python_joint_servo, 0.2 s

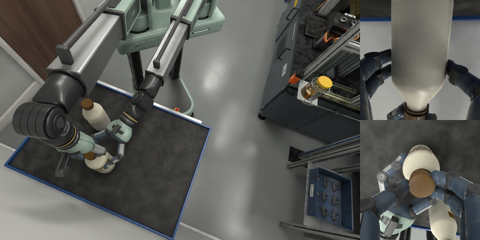R joints 29 105 274 0 -105 88, 635 -500 1142, 1 0 -100, -45 -89 0, 25, tips 0 -21 145, 12 22 146, -12 22 146. L joints -45 84 239 53 -18 -146, 632 -496 1063, 48 -83 -29, 87 50 0, 63, tips 0 39 145, 12 -41 147, -12 -42 147. Torso joints 693. Camera 840 -351 1705, -34 24 -91, 40 91 10
right.servo_j([0.513, 1.839, 0.274, 0.002, -1.834, 1.528])
right.gripper.move(0.025)
right.move_thumb(0.000, -0.021, 0.145)
right.move_index(0.012, 0.022, 0.146)
right.move_middle(-0.012, 0.022, 0.146)
left.servo_j([-0.783, 1.466, 0.239, 0.918, -0.321, -2.542])
left.gripper.move(0.063)
left.move_thumb(0.000, 0.039, 0.145)
left.move_index(0.012, -0.041, 0.147)
left.move_middle(-0.012, -0.042, 0.147)
torso.move(0.693)

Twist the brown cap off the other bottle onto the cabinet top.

right.servo_j([0.514, 1.840, 0.275, 0.003, -1.836, 1.476])
right.gripper.move(0.011)
right.move_thumb(0.000, -0.002, 0.137)
right.move_index(0.012, 0.008, 0.141)
right.move_middle(-0.012, 0.008, 0.141)
left.servo_j([-0.781, 1.467, 0.239, 0.932, -0.328, -2.558])
left.gripper.move(0.048)
left.move_thumb(0.000, 0.009, 0.137)
left.move_index(0.012, -0.015, 0.141)
left.move_middle(-0.012, -0.014, 0.141)
